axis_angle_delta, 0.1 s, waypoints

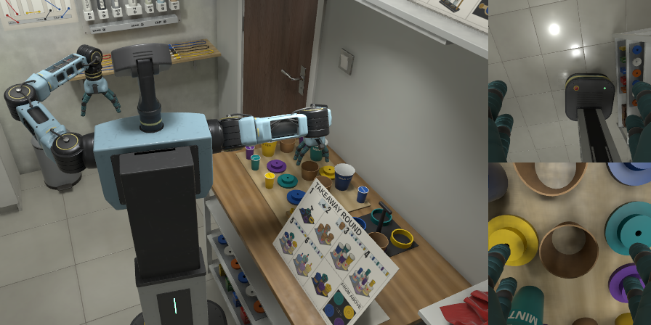R 324 -635 109, -1 1 -100, 1 100 1, 110, tips 19 -63 132, 19 63 131, -19 63 131, -19 -63 131. L 525 181 329, 0 0 -100, 0 -100 0, 112, tips 19 66 131, 19 -66 131, -19 -66 131, -19 66 131. Base. Camera -1033 -1 1207, 77 -19 -61, -23 -97 2

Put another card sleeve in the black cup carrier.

right position: 0.3 0.0 -1.4; rotation: -0.81 -0.57 -0.14 0.5; gripper: 11.0; ring: 0.0 0.0 0.0
left position: -0.1 0.0 0.0; rotation: -0.86 -0.50 -0.10 0.1
base: 0.0 0.0 0.0
